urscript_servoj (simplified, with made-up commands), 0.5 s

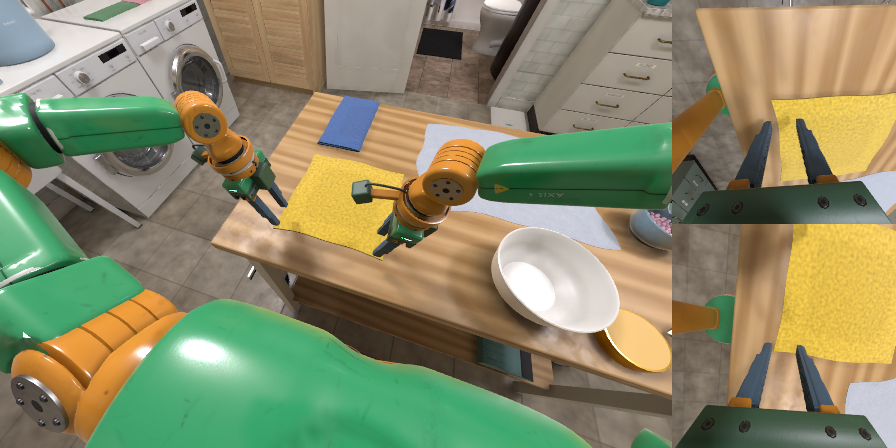R joints 125 12 -125 107 -63 46 -16, 342 5 63, 9 20 -98, 99 5 10, 35. L joints -40 115 34 114 110 -63 -53, 344 229 60, 10 -21 -97, 99 5 9, 35. Torso joints 770. Camera 119 23 464, 50 17 -85, 32 -95 0
right: servoj([2.1802, 0.2123, -2.1773, 1.8707, -1.1046, 0.8106, -0.2738])
right: rq_move(143)
left: servoj([-0.7068, 1.9985, 0.5872, 1.9903, 1.9248, -1.0923, -0.9247])
left: rq_move(143)
set_torso([0.770])

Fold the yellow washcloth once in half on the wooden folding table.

right: servoj([2.1719, 0.2007, -2.2021, 1.8745, -1.1215, 0.7783, -0.2090])
left: servoj([-0.7257, 1.9955, 0.5922, 1.9829, 1.9282, -1.0802, -0.9887])
